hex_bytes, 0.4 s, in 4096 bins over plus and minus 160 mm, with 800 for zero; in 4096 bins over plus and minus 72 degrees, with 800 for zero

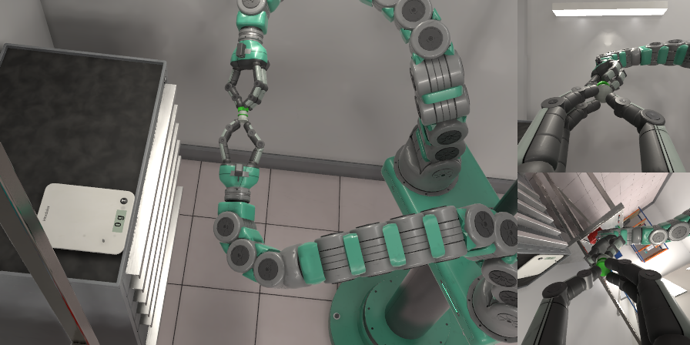R 48 1216 933, -6 38 -92, 83 -49 -26, 5, tips 0 -12 144, 12 9 145, -12 11 146. L 45 1239 878, 4 -35 94, 100 3 -3, 8, tips 0 11 144, 12 -15 146, -12 -12 145. Camera 1419, 6 85 52, 100 -7 0

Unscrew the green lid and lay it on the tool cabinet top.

7FB8037DB8088047F5FFF8008008008008008008008008008018007FE800800800FFF800800800800800800800800800
